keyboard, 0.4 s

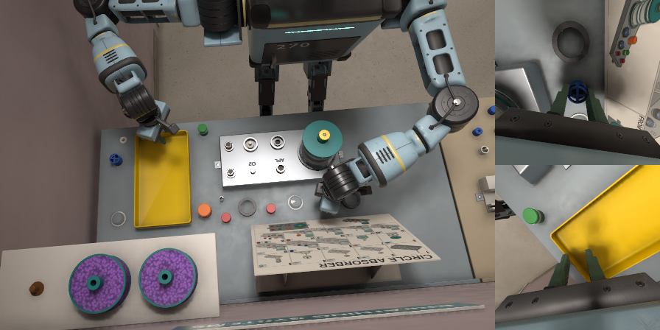R -281 1055 437, 8 100 -3, -32 0 -95, 30. L 210 1105 241, 0 100 0, -27 0 -96, 32. Base. Camera 1133, -2 95 31, 100 2 0

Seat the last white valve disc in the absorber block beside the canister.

R> a92 f8 w8 i2 e20 j3 z3 L> x9
